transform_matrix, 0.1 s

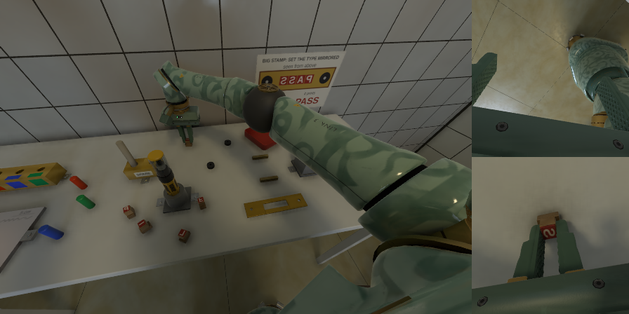R 716 -129 808, 0 0 -100, 47 88 0, 15. L 341 456 1149, 0 0 -100, 0 -100 0, 110. Base. Head -31 45. Camera 230 -42 1177, 60 -37 -71, -52 -85 0
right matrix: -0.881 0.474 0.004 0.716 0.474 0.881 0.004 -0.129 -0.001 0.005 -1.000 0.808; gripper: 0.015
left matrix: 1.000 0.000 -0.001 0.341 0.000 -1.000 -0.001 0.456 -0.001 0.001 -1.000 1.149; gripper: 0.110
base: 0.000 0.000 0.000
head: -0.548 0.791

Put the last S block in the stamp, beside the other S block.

right matrix: -0.881 0.474 0.003 0.716 0.474 0.881 0.003 -0.130 -0.001 0.005 -1.000 0.808; gripper: 0.000
left matrix: 1.000 0.000 -0.001 0.342 0.000 -1.000 -0.001 0.456 -0.001 0.001 -1.000 1.149
